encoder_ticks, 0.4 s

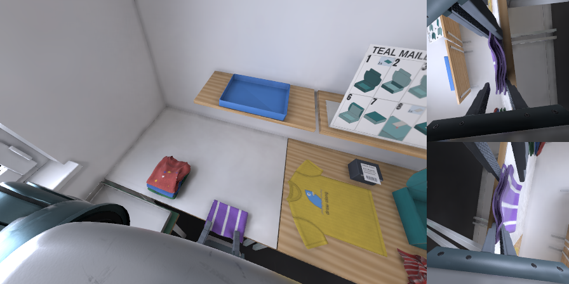R joints -1 24 -95 97 -65 -81 18, 255 -50 797, 87 9 -49, 49 -1 87, 11. L joints 3 21 -107 77 -85 -97 36, 254 89 811, 99 -13 -7, -7 0 -100, 45. Torso joints 941. Base. Head 18 52. Camera 122 23 1659, 58 19 -79, 31 -95 0
2038,2321,970,3154,1311,1121,2248,11,2082,2291,827,2922,1085,946,2458,45,941,0,0,2048,2253,2641

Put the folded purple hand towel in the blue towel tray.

2038,2321,970,3155,1315,1122,2247,5,2094,2333,839,3040,1161,1005,2395,40,941,0,0,2048,2253,2641
